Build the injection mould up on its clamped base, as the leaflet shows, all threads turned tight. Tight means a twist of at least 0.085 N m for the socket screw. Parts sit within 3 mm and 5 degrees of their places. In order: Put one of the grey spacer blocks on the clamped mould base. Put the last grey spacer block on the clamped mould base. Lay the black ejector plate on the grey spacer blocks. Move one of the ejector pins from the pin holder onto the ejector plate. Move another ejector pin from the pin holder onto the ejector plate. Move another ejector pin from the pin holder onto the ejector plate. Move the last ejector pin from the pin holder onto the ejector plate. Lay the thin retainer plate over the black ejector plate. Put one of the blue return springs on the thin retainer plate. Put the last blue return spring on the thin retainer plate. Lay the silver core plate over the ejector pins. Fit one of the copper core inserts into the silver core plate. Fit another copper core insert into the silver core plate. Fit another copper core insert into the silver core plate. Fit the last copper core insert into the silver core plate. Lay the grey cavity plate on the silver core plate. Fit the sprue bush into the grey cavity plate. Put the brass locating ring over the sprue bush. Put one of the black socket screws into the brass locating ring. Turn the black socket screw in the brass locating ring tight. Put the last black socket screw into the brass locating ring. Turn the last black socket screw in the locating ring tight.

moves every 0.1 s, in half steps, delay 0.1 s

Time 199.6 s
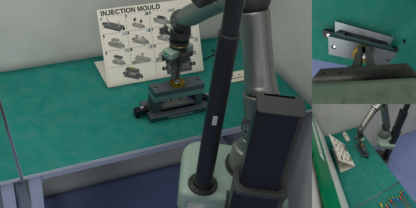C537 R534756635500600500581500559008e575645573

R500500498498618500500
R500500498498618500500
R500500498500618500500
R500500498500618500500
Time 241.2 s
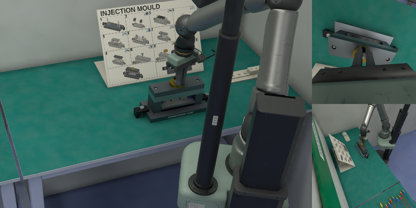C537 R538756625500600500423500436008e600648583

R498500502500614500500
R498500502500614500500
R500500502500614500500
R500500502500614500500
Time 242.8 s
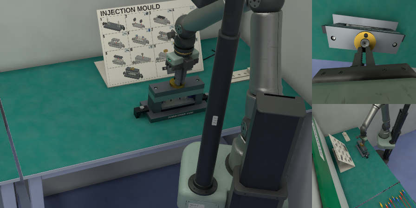C537 R537756626500600500588500547009e583643570

R500500498500604500500
R500500500500564500500
R500500502500522500500
hold
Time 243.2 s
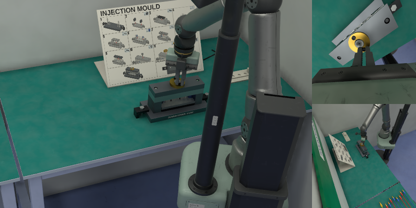C537 R537756625500600500598500479008e581642568

hold
R500500500500540500500
R500500500500572500500
R500500500500554500500
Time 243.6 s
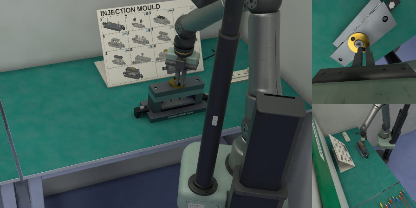C537 R537756625500600500594500466008e581642568

hold
hold
hold
R500500502500500500510
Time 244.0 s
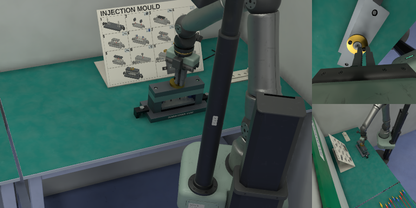C537 R537756625500600500583500445008e580642568

R500500500500500500507
hold
R500500500
R500486500
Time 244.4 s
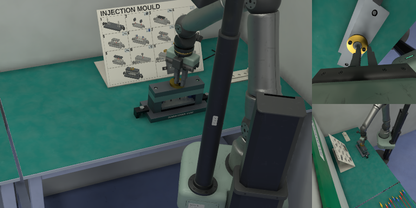C537 R537756625500600500583500445015e580642568

R502462498
R509436487
R518420472
R523420464500500500540
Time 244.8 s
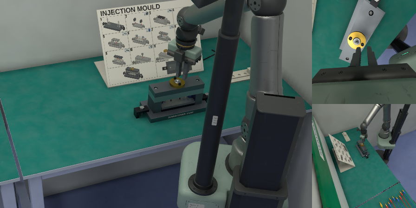C537 R539746623500600500583500445015e583641562

R523434464500500500540
R518458474500500500540
R507482487500500500540
R500498498498500498540
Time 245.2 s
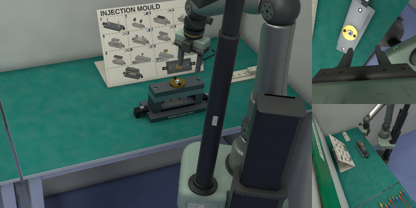C537 R543734617500600501584501445072e587638547

R500502500498500498523
R500500500500500500500
R500500500
hold
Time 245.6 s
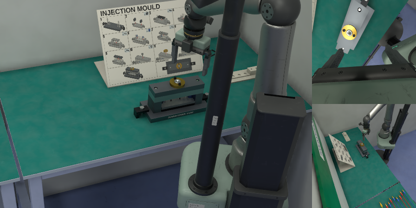C537 R543734617500600500583500445110e588638547

hold
hold
hold
hold
